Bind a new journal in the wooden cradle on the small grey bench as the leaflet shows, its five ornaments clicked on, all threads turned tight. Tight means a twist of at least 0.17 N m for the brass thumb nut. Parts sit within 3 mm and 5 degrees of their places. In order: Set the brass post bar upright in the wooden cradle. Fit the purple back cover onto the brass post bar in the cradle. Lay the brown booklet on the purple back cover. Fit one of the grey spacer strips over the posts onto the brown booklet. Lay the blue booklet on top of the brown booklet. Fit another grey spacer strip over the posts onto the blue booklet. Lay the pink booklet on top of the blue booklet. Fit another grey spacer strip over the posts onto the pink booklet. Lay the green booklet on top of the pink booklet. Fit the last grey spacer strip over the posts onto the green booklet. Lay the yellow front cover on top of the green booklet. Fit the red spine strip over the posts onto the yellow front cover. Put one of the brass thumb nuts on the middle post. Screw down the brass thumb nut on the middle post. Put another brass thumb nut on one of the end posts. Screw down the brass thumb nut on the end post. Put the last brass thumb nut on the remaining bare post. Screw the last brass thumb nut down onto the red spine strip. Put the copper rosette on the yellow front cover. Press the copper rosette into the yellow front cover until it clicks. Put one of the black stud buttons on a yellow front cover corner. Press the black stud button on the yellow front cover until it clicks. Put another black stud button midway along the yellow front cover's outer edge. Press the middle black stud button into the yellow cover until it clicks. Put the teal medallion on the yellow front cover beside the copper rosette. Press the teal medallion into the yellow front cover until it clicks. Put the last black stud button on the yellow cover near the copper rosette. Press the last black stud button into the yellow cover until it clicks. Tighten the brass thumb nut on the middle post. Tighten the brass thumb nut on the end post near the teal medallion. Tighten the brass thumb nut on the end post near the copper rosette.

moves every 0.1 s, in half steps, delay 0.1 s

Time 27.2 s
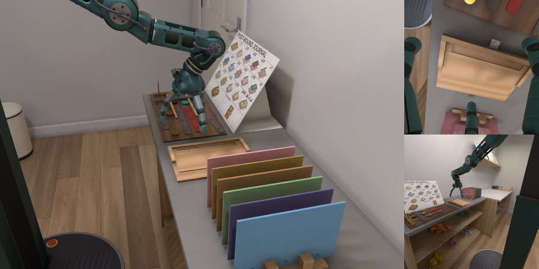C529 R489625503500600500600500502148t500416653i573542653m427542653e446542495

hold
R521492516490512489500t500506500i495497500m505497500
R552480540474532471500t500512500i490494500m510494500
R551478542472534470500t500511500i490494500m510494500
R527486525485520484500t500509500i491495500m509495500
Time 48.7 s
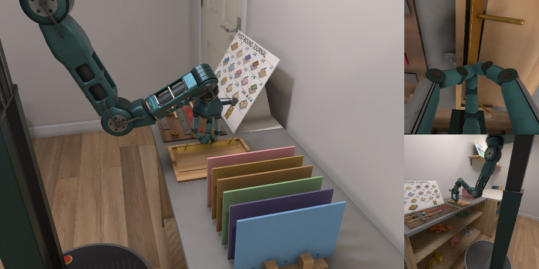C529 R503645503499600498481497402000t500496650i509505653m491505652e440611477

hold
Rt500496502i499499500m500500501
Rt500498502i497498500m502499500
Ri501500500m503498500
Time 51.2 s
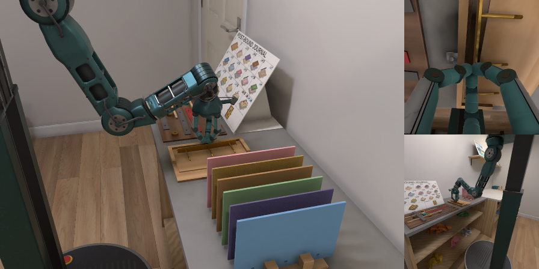C529 R503645503499600498482498402000t500492651i507504653m492504652e440611477

R498502499
hold
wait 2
Rt500498500i500500499m501500499
Rt500491501i506504500m495503500
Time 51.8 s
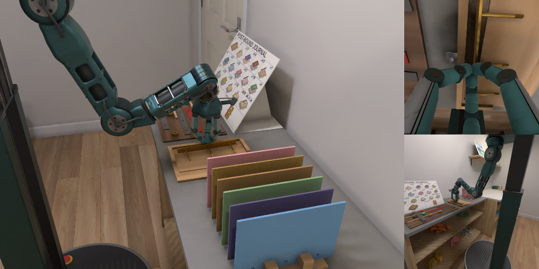C529 R503645503499600498482498402000t500492651i507504653m492504652e439612477

Rt500487500i511506500m490505500
Rt500489501
Rt500494500
hold
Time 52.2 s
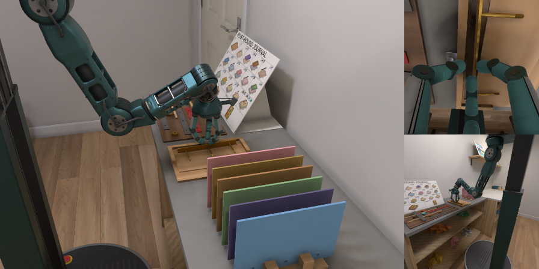C529 R503645503499600498482498402021t500480652i516509652m484509652e439612477

hold
hold
Rt500501500
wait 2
R500492500500506500500t500503500i497498500m502499500
R496486498502514501500t500503499i494497498m505497498
R493488496502526501500t500501500i498499500m502499500
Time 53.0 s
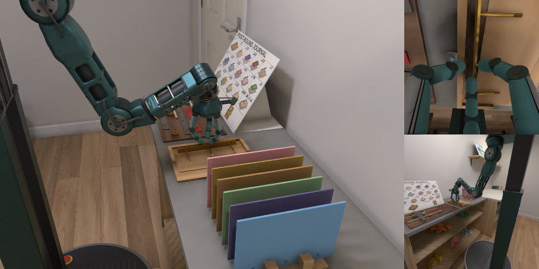C529 R503644503499600498480498402022t500481652i517510653m483510652e439612477

R490494493501538498500t500502499i496498498m504498498
R489498495501546498500t500508497i490494495m510494495
R488498494501548498500t500499500i499499500m501500500
R488500494501548498500t500503499i495497498m505497498
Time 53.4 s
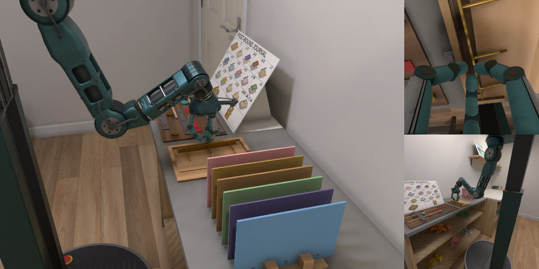C529 R501643502499600499453499411007t500486650i509505649m491505649e435613477

R490500493501546498500t500496502i506504503m494504503
R493500496501530498500t500498502
hold
hold
